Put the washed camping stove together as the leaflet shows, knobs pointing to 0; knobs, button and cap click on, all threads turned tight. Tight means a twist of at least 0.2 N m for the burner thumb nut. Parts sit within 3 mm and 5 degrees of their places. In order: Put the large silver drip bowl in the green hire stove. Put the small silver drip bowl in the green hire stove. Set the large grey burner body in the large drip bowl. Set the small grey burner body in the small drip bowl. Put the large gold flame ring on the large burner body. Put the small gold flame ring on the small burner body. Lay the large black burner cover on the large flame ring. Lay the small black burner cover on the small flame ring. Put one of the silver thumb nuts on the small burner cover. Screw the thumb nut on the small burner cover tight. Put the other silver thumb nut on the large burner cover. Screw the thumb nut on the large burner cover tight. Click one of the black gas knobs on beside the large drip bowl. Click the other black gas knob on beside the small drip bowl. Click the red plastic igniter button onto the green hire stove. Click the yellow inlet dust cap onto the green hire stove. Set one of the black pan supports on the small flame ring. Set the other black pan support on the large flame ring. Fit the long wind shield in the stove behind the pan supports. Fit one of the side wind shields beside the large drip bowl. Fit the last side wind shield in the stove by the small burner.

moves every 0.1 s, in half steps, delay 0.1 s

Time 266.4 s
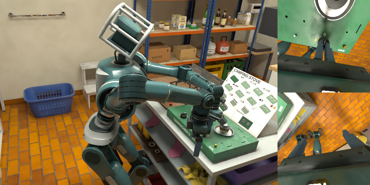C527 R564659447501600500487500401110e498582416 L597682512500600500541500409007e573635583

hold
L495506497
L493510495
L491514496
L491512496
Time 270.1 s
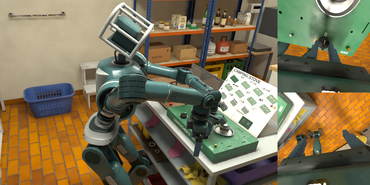C527 R564659447501600500487500401110e498582416 L595688511499600501542501409029e572639582

L494448522500492500500
L486450552500480500500e505474558
L479464579500470500500e502486585
L474484595500466500500
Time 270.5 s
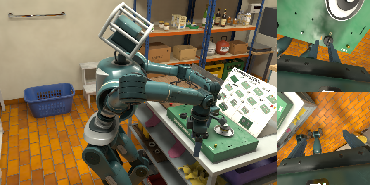C527 R564659447501600500487501401110e498582416 L593678520500600500552500415029e573635592

L470498599500464500500
L471502601500462500500
L471500601500462502500
L471502601500462502500
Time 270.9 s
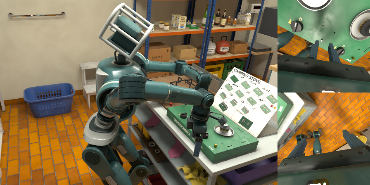C527 R564659447501600500487501401110e498582416 L587678541500600500573499432029e569637613

L470502599500462502500
L471502601502462502500e453498595
L471500601502462502500e446494592
L471500601500462502500e438492589
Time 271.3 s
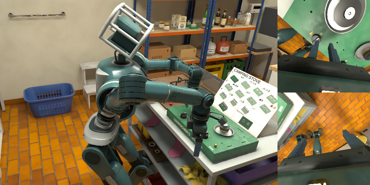C527 R564659447501600500487501401110e498582416 L581678562500600500589500454029e560637633

L470502599500462500500
L472500599500462500500
L472500599500464502500
L472500599500464502500
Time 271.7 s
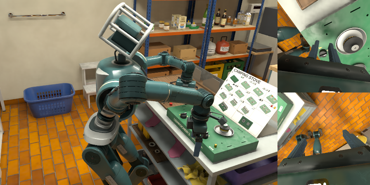C527 R564659447501600500487501401110e498582416 L575678583500600499598500479029e544635651

L472500599502462500500
L470502599502462500500
L472514597500464502500
L474530595500466502500
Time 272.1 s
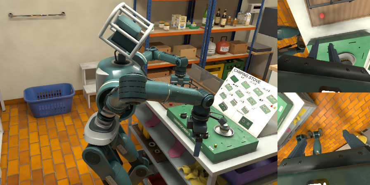C527 R564659447501600500487501401110e498582416 L569679604500600500600500506029e523631663

L479554579500470500500
L484578556500478500500
L490584531502488500500
L496570513
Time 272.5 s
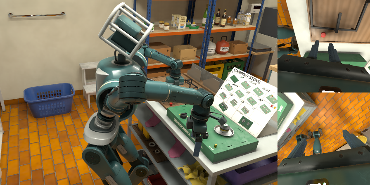C527 R564659447501600500487501401110e498582416 L566693616500600500597500523029e510629666

L498544502
L500520500
hold
hold
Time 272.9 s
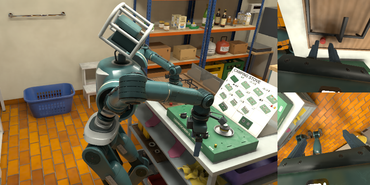C527 R564659447501600500487500401110e498582416 L565699617500600500597500523029e511629666

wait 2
L498518498
L495534497500500502500
L496540499
L498532500
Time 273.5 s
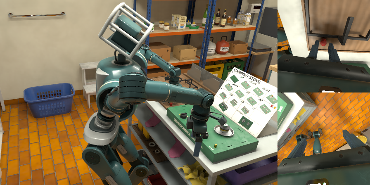C527 R564659447501600500487500401110e498582416 L565704616499600501597501523029e512631666

L498520500
hold
hold
hold
L500500500500500500471
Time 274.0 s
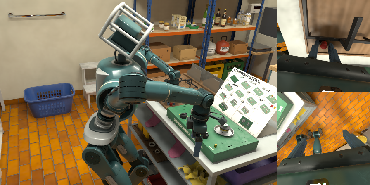C527 R564659447501600500487500401110e498582416 L565707616499600501597501523029e512631666

hold
hold
hold
L500486500
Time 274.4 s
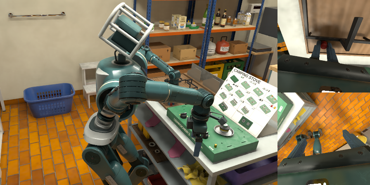C527 R564659447501600500487500401110e498582416 L565707616499600501597501523019e512631666

L500462500
L502432498500502500500
L502408491500504500500
L507400474500512500500
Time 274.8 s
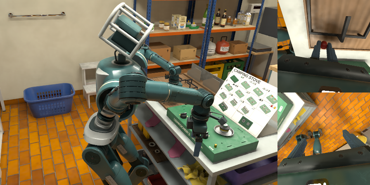C527 R564659447501600500487500401110e498582416 L565694615500600500598500522019e511629666

L513406453500520502500
L517426431500530502500
L521452417500536500500e592516470
L521474410500538500500
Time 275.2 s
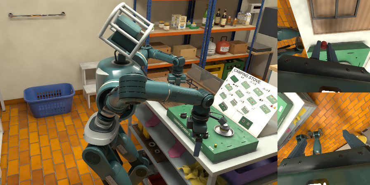C527 R564659447501600500487500401110e498582416 L568678603500600500600500502019e524632662

L523488410500538500500
L521498408498540500500
L521500410498540500500
L521500410500538500500
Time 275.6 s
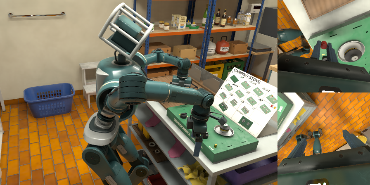C527 R564659447501600500487500401110e498582416 L572677584499600501597501474019e543635651

L523500410500538498500
L523502408498538498500e569506426
L521502410498540500500e561502427
L521500410498540500500
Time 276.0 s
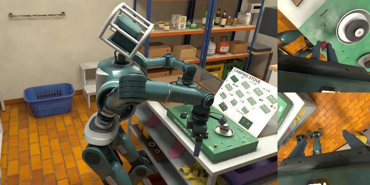C527 R564659447501600500487500401110e498582416 L577677565499600501586501448019e558637636

L521500410500538498500
L521500410500538498500
L523500410498538498500
L522508414498536500500
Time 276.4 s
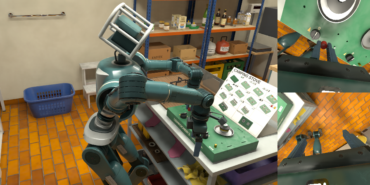C527 R564659447501600500487500401110e498582416 L582677546500600500568500427019e568637618

L518524425500532500500
L512540447500524498500
L507548472498514498500
L502540491
